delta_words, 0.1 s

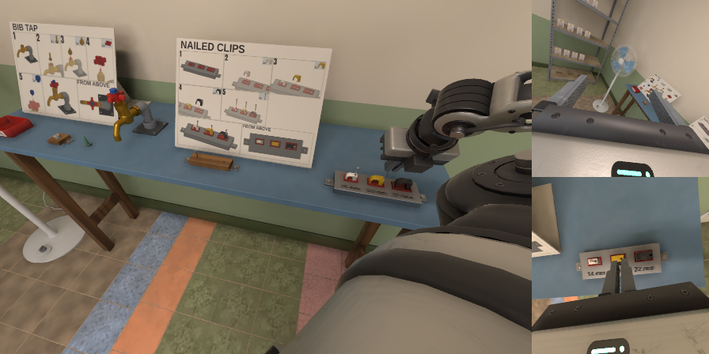R 281 336 379, 7 89 45, 99 0 -15, 5. L -566 7 -183, -71 7 71, 68 -23 70, 110. Head -40 44. Camera 431, 0 70 71, 100 0 0

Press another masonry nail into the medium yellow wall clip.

R down 2 away 1 tipaway 0 close 5 L right 0
